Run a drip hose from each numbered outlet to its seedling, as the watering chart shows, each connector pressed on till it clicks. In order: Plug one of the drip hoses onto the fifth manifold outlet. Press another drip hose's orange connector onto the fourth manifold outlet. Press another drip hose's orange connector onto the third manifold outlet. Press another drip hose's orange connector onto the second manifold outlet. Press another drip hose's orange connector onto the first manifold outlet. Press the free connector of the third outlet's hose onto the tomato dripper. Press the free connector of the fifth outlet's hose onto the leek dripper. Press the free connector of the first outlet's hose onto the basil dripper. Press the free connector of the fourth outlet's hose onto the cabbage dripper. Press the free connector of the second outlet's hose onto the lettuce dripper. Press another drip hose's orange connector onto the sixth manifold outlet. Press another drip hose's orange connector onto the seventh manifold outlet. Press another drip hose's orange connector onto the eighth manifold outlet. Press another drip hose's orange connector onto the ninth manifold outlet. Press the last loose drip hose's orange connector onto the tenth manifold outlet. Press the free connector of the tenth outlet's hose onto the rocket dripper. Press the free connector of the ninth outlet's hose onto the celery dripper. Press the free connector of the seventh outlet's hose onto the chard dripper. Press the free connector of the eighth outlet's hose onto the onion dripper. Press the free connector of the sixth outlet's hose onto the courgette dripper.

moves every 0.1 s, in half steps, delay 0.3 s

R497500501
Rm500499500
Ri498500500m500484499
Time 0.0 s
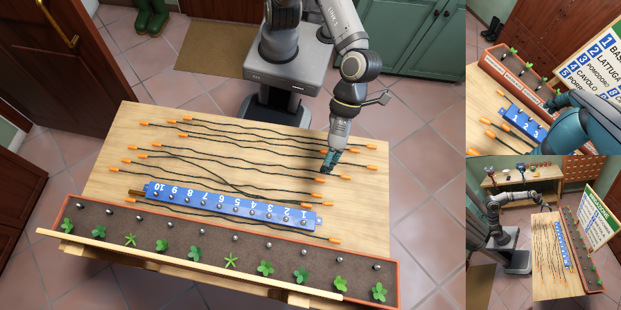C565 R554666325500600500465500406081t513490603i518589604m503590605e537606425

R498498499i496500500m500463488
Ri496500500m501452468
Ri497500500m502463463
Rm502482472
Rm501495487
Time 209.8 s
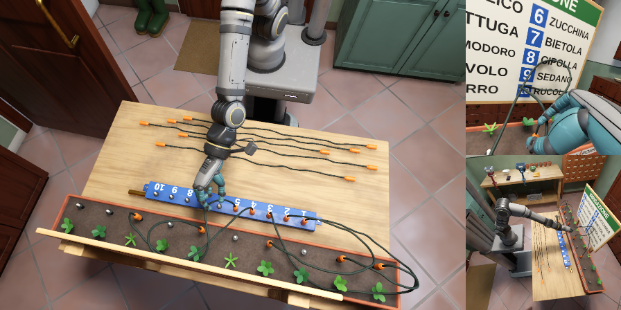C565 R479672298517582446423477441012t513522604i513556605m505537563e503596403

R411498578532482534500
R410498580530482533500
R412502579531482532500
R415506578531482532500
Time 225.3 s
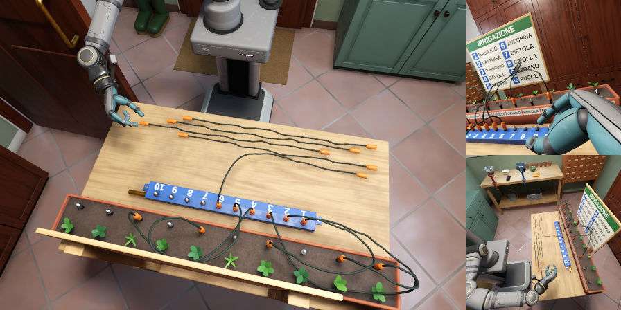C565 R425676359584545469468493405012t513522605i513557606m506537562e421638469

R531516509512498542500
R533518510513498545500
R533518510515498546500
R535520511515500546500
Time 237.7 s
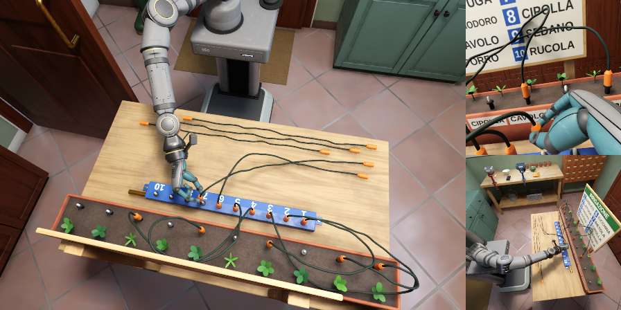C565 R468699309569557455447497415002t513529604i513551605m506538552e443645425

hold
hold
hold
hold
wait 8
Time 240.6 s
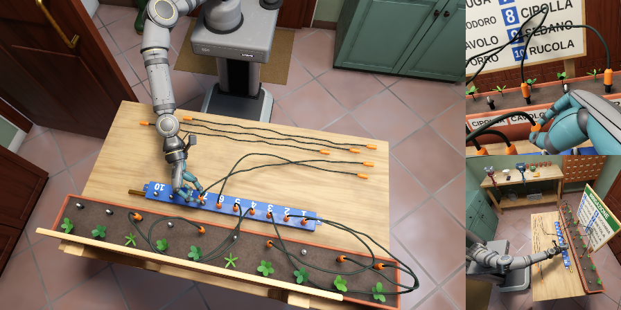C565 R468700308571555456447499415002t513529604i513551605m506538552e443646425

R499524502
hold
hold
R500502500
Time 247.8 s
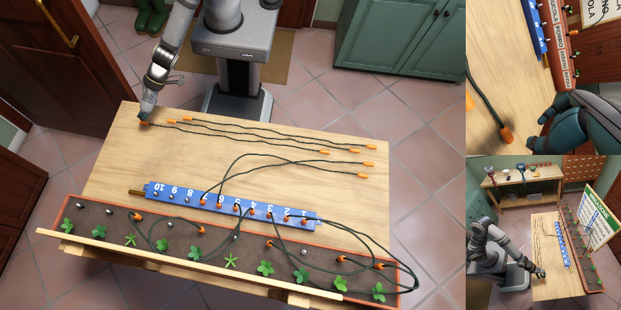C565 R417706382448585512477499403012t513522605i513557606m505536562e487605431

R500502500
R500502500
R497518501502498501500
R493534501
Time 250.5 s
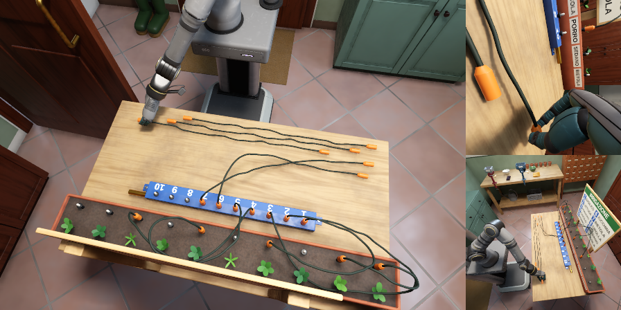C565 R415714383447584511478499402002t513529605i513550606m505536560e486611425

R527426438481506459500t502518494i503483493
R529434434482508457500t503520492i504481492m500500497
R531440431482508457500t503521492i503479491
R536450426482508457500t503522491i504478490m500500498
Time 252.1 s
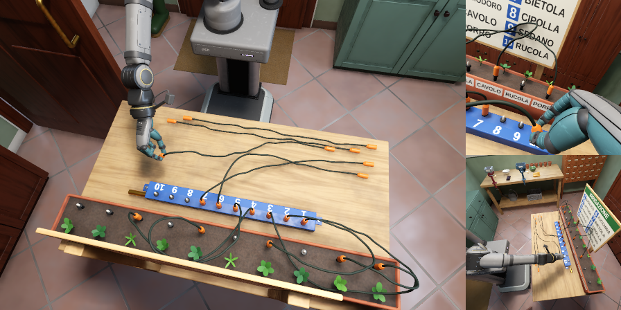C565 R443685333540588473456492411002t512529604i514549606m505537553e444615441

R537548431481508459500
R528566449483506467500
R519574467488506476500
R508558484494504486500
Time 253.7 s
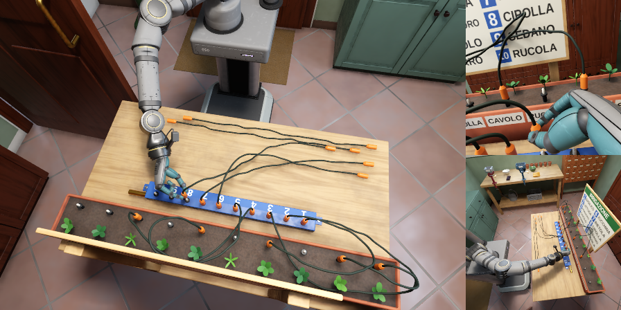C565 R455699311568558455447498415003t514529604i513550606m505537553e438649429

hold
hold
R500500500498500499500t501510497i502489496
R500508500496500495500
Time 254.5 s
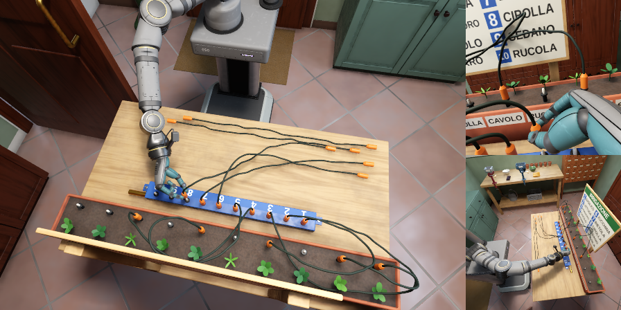C565 R455700311569557455447497415003t514528604i514550606m505537553e438650429

R500524500498500499500
hold
hold
hold
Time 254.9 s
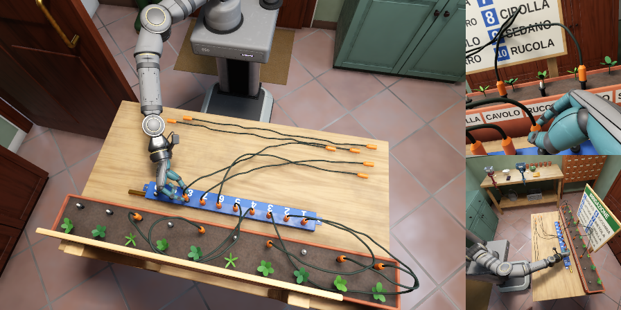C565 R455705311570553453447496415003t514528604i514550606m505537553e437657430

hold
hold
hold
hold
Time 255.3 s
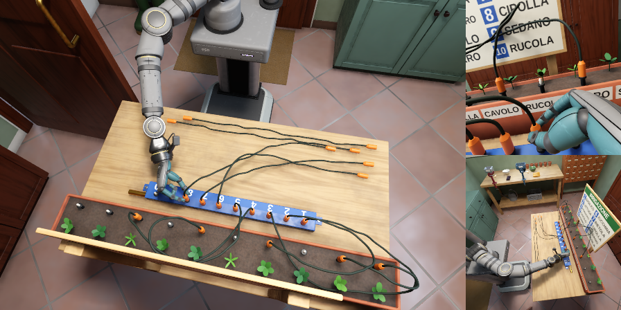C565 R455706311570553452447495416003t514528604i514550606m505537553e437659430

hold
hold
R501512503494498504500t501515495i502485495
R502522505487500507500t501516494i502484494
R502530505485500508500t501518493i502482493
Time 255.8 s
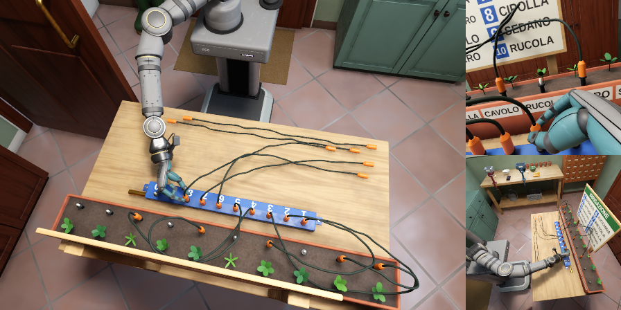C565 R455706311570553452447495416003t514528604i514550606m505537553e437659430

R502534505486500509500t501520492i503479491
R501532503t500522490i504475488
Rt500524489i506472486
R504510497508500497500t499526487i507468483
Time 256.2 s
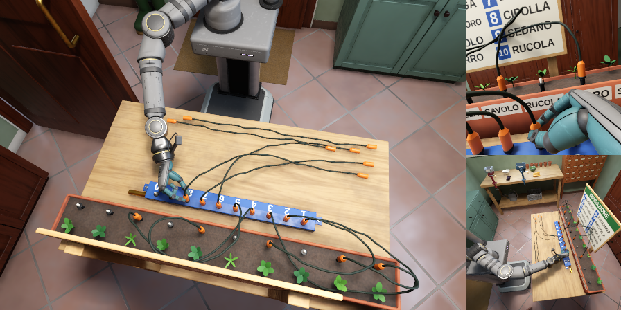C565 R455708312569552449447487416001t516530604i513550606m505537553e436664432

R502500496515500492500t499528485i507466480
R502498496
R501498498509500496500
R503500499t500529484i507467481
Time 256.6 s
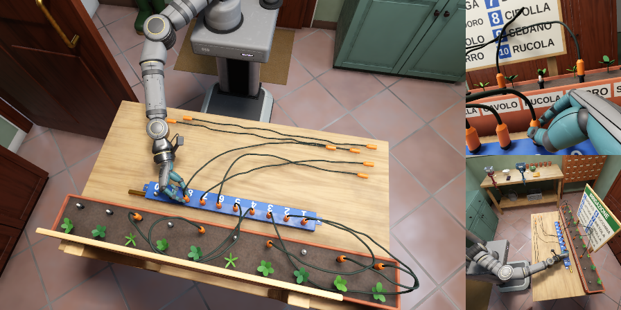C565 R455710312568552448447486416000t519532603i513551606m505537553e436668433

hold
hold
hold
hold
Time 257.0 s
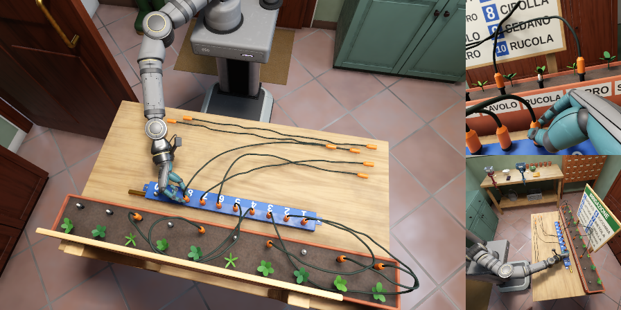C565 R455709311569553451447491416000t517531604i513550606m506537553e436663431

hold
hold
Rt501523489i505474487
Rt500508497i502491497
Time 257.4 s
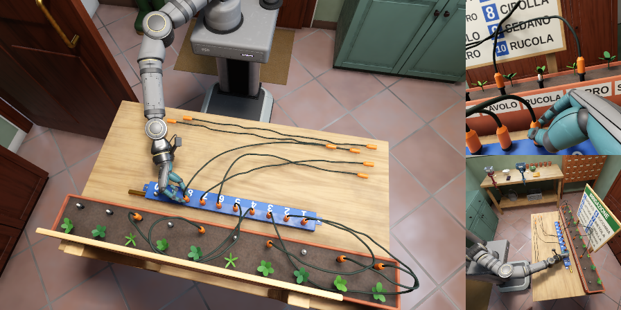C565 R455709311569553451447492416000t517531604i513550606m505537553e437663431

R500502500t500499500i500501500
Rt500499500
Rt499498500i499501500
R500500500t499498500i499501500
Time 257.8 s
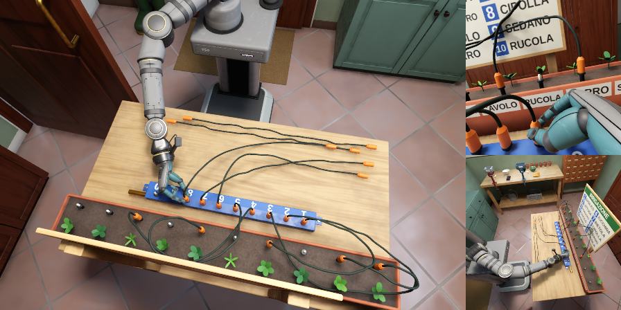C565 R455709312569553451447492416001t517531604i513552606m505537553e437663431

Rt499494500i500505499m500500501
Rt497493500i500505499m500498503
Rt497495500i500504499m500499506
Rt497497501i500501500
Ri500499500m500500505
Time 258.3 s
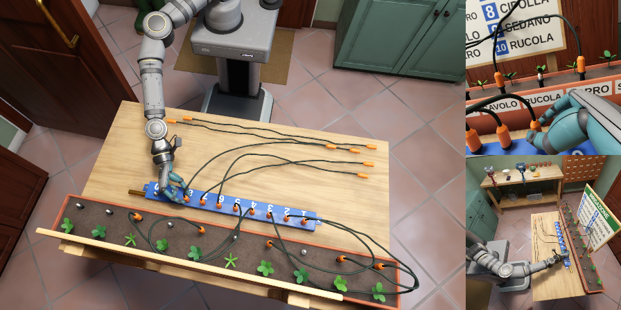C565 R455710311570553451447492416008t517526604i513555606m506537553e437663431

Rm500500504
Rt499500500m500501503
R499498502m500500502
R495496504m500501501
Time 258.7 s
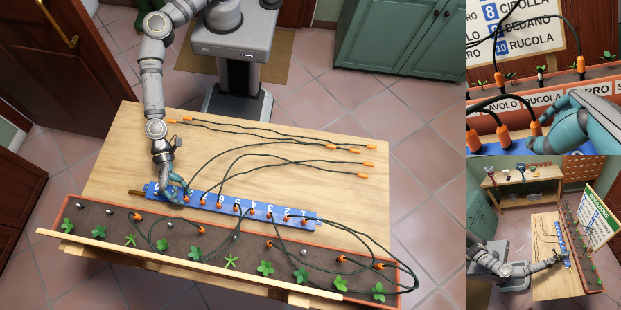C565 R455709311570553451447492416012t514522605i513557605m506536559e437663431

R477482515
R456464529503498504500
R441444546504498509500
R441432558507496517500
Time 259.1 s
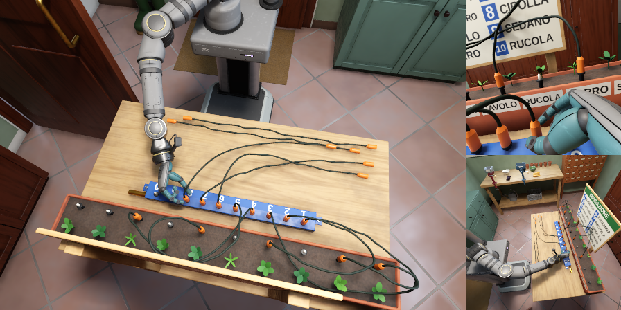C565 R455709312569553451447492416012t513522605i513557605m506536562e436663431

R451422569513496527500
R464418576518494536500
R476422582519494541500
R484432584520494544500
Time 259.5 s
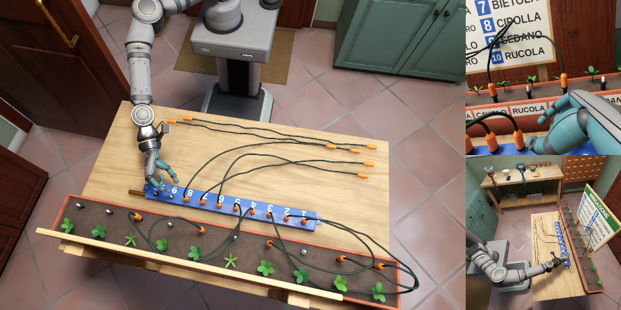C565 R445700320566558453448491415012t513522605i513557605m506537562e431654437

R490446585522494545500
R497460581522492545500
R502472580522492545500
R506482577522492545500
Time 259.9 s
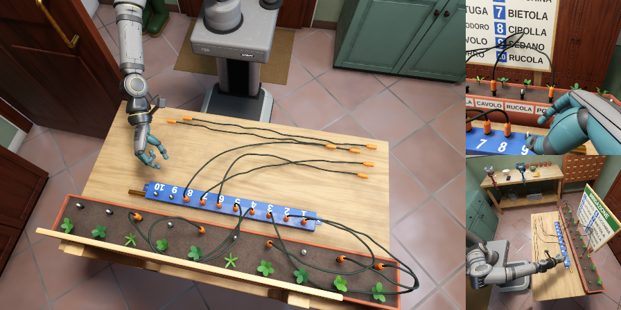C565 R441688334551577462453488412012t513522605i513557605m506537562e431628446

R509488574522492545500
R512496573522492545500
R511502571522494545500
R512508569520494544500
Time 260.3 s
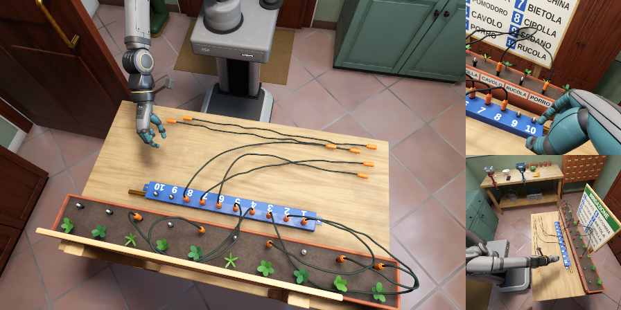C565 R440684348530592474460487409012t513522605i513557605m506537562e443609452

R509510561519494541500
R508512556517494538500
R505514547515494532500
R505516543514496530500
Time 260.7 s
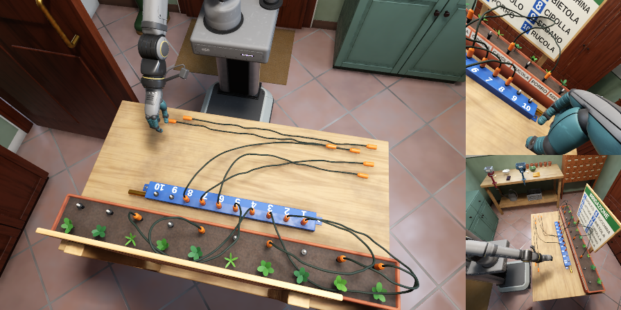C565 R441685361505599486467489406012t513522605i513557605m506537562e459597454

R503518538513496527500
R502520535511496526500
R501526537513496527500
R500534543515496532500
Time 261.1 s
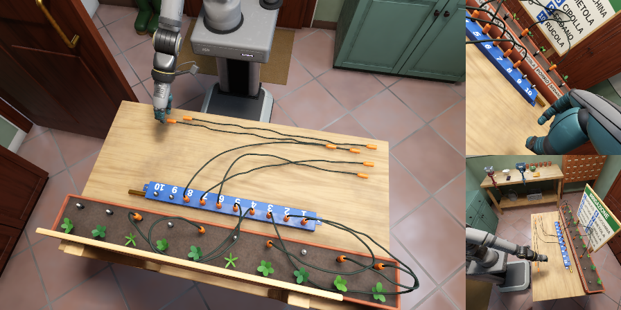C565 R442688370487599495472491405012t513522605i513557605m506537562e474593453

R501544546517496538500
R504556545517494542500
R504568540517494542500
R503580529516494540500
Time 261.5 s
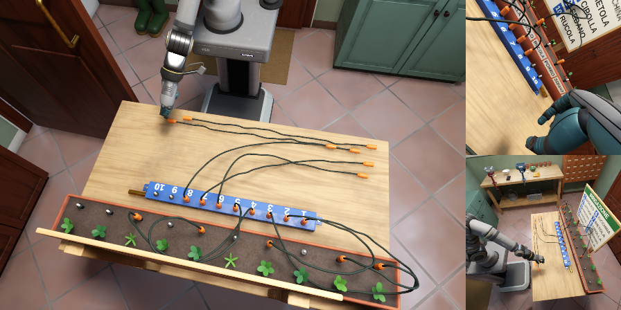C565 R442693377471596502475495403012t513522605i513557605m506537562e488594449

R500578518513496531500
R498556508508498520500
hold
R499508502
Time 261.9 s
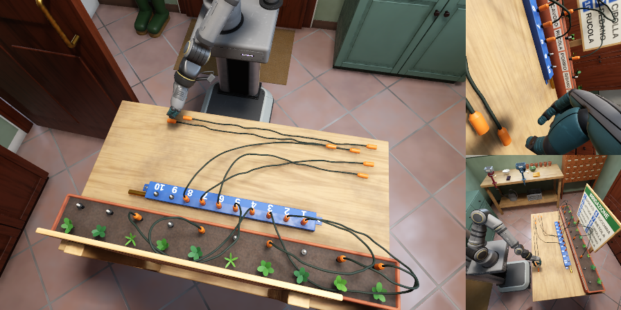C565 R442705383449585510479499402012t513522605i513557605m506537562e511606439

hold
hold
hold
hold
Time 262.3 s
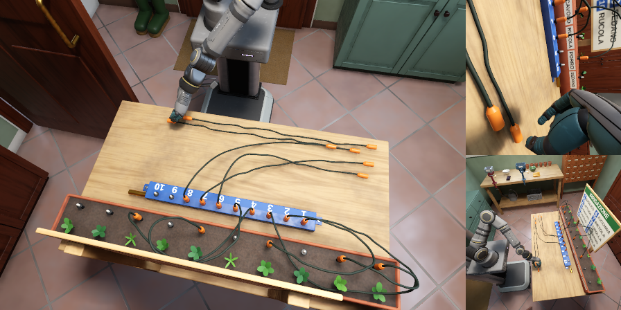C565 R442710384444582511480499402012t513522605i513557605m506537562e519616435

R496500500
hold
hold
R498498499
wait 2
R494518499e507524486
R492536498500502500500e508538475
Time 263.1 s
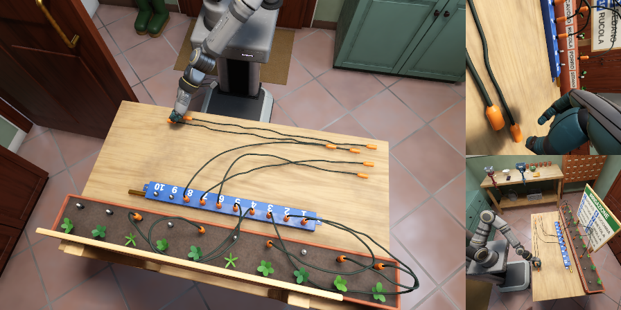C565 R441710384444582511480500402012t513522605i513557605m506537562e518616434

R488548501
R488546501500502500500
R487540503
R491534500
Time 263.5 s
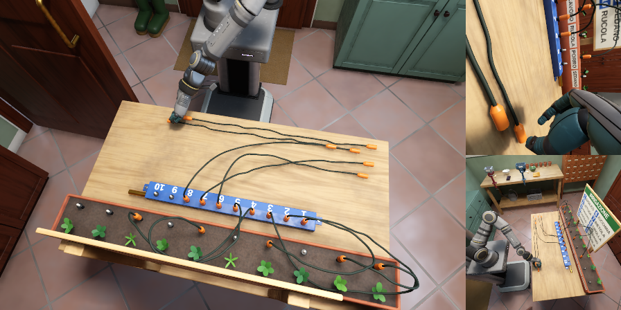C565 R441714384444582512479500402012t513522605i513557605m506537562e519618433

R496522500
hold
hold
hold
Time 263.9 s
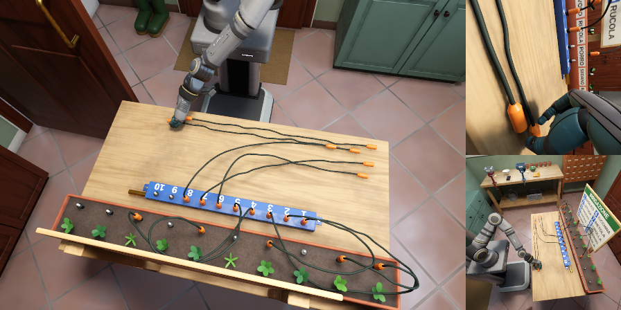C565 R439720384444582512479500402012t513522605i513557605m506537562e519625428

Rt501505500i500495500
hold
Ri501494500
R497502501t501505500i501493500
Rt501505500i501492500
Ri501491499
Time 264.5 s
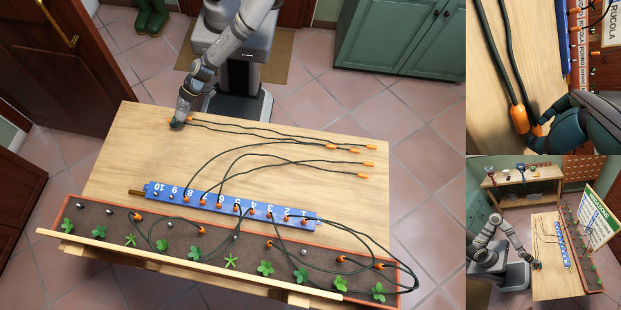C565 R439721384444582512479499402010t512524605i512556606m506537562e519626427

Rt500505500i501489499
Rt501504499i502490498
Rt501512496i503483494m500500498
Rt503520491i505476489m500500497
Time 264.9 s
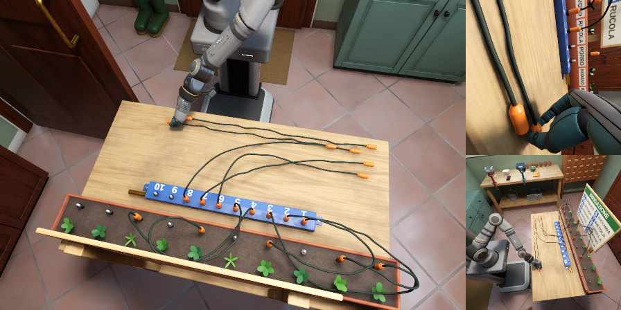C565 R439721384444582511479499402004t512529605i512553607m506537562e519626428

Rt503522490i505474488
Rt503523490m500500497
hold
Rt503521491m500500497
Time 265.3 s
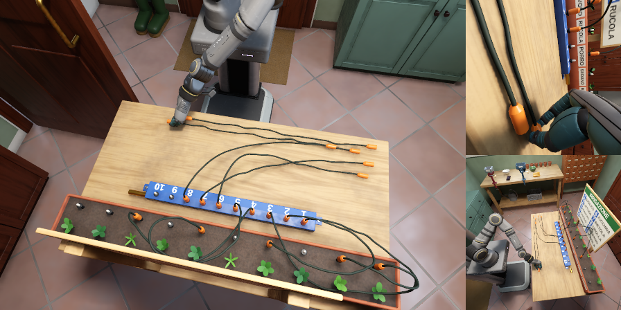C565 R439721384443582511479499402001t513530605i513551607m506537561e519626428

R499488502501502498500
R498462504500502496500
R499432493495504488500t502519493i504477491m500500498
R498414479488508476500t501512496i503484494m500500498
